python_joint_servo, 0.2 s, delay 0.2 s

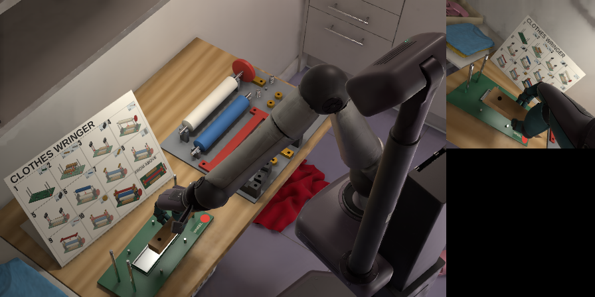R joints -59 27 5 112 -66 30 101, 335 403 167, -1 0 -100, 95 32 -1, 28, tips 15 24 124, 23 67 125, 6 67 125, -10 43 56, -22 41 51. Torso joints 711. Base. Camera -411 837 1534, 49 -39 -78, -62 -78 0
arm.servo_j([-1.035, 0.472, 0.092, 1.948, -1.156, 0.520, 1.758])
arm.gripper.move(0.028)
arm.move_thumb(0.015, 0.024, 0.124)
arm.move_index(0.023, 0.067, 0.125)
arm.move_middle(0.006, 0.067, 0.125)
arm.move_ring(-0.010, 0.043, 0.056)
arm.move_little(-0.022, 0.041, 0.051)
torso.move(0.711)
base.move(0.000, 0.000, 0.000)

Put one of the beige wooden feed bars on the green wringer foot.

arm.servo_j([-1.171, 0.687, -0.043, 1.932, -1.469, 0.421, 2.170])
arm.gripper.move(0.013)
arm.move_thumb(0.017, 0.052, 0.115)
arm.move_index(0.022, 0.053, 0.121)
arm.move_middle(0.006, 0.054, 0.120)
arm.move_little(-0.021, 0.041, 0.051)
